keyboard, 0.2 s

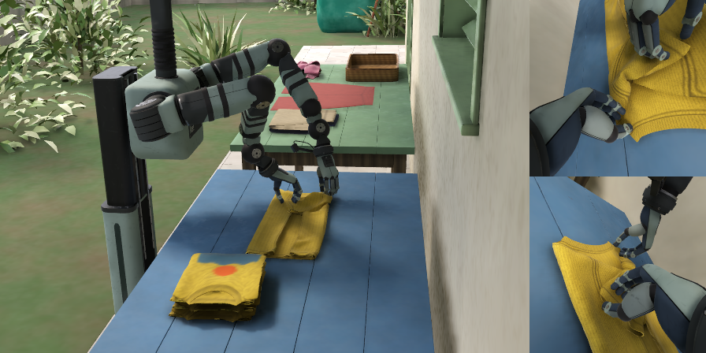R 42 817 2046, 5 100 1, 98 -5 19, 24, tips 12 21 104, 17 58 105, 3 58 105, -11 58 102. L 162 821 2113, -6 98 18, -35 -19 92, 18, tips 13 -24 104, 18 -54 105, 3 -54 105, -10 -55 102. Base. Camera 1640, -1 34 94, 100 4 0

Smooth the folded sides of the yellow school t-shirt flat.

R> s1 x1 thumb 0 2 0 index 0 -2 0 middle 0 -1 0 ring 0 -1 0
